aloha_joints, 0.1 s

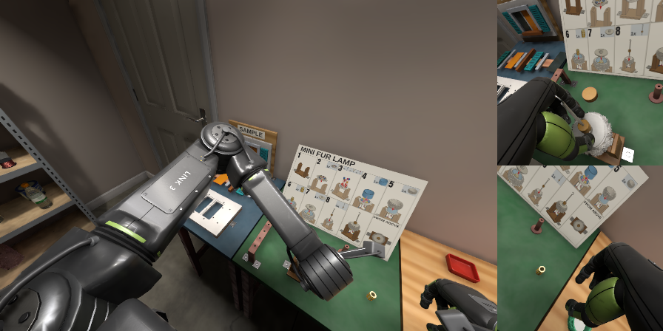R joints 55 79 -66 144 -135 72 -114, 360 -250 166, -1 1 -100, 100 6 -1, 14, tips 15 26 124, 15 67 126, 6 44 74, -10 40 66, -21 39 59. L joints 96 7 -113 121 -126 95 -21, 391 -10 140, 16 -22 -96, -81 -58 0, 14, tips 15 -27 124, 15 -67 125, 6 -44 74, -10 -40 66, -21 -39 59. Torso joints 451. Base. Camera 100 38 634, 71 37 -61, 46 -89 0
[1.679, 0.127, -1.972, 2.115, -2.207, 1.661, -0.360, 0.15, 0.015, -0.027, 0.124, 0.015, -0.067, 0.125, 0.006, -0.044, 0.074, -0.010, -0.040, 0.066, -0.021, -0.039, 0.059, 0.969, 1.371, -1.152, 2.515, -2.353, 1.261, -1.989, 0.15, 0.015, 0.026, 0.124, 0.015, 0.067, 0.126, 0.006, 0.044, 0.074, -0.010, 0.040, 0.066, -0.021, 0.039, 0.059, 0.451, 0.000, 0.000, 0.000]

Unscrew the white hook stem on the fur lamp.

[1.679, 0.127, -1.972, 2.115, -2.207, 1.662, -0.359, 0.09, 0.015, -0.031, 0.124, 0.015, -0.063, 0.125, 0.006, -0.044, 0.074, -0.010, -0.040, 0.065, -0.021, -0.039, 0.059, 0.969, 1.370, -1.152, 2.515, -2.353, 1.261, -1.989, 0.15, 0.015, 0.026, 0.124, 0.014, 0.068, 0.126, 0.006, 0.044, 0.074, -0.010, 0.040, 0.066, -0.021, 0.039, 0.060, 0.451, 0.000, 0.000, 0.000]
